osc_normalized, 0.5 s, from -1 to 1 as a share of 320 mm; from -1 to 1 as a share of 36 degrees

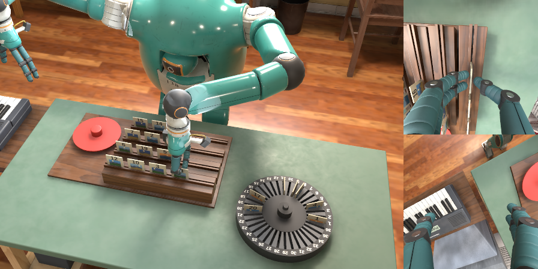R 273 -522 192, 0 0 -100, 48 88 0, 126, tips 0 -75 146, 12 74 147, -12 74 147. L 545 51 109, 0 -1 -100, 100 -9 0, 9, tips 0 14 145, 12 -11 147, -12 -13 146. Base. Camera 1322 217 1039, -70 -9 -71, -14 99 0

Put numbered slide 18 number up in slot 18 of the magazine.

[0.000, 0.000, 0.000, 0.000, 0.000, 0.000, -1.00, 0.000, 0.000, 0.000, 0.000, 0.000, 0.000, 0.000, 0.000, 0.000, 0.002, 0.004, 0.032, 0.000, 0.000, -0.007, 1.00, 0.000, -0.014, 0.000, 0.000, 0.012, 0.000, 0.000, 0.017, 0.000, 0.000, 0.000, 0.000]
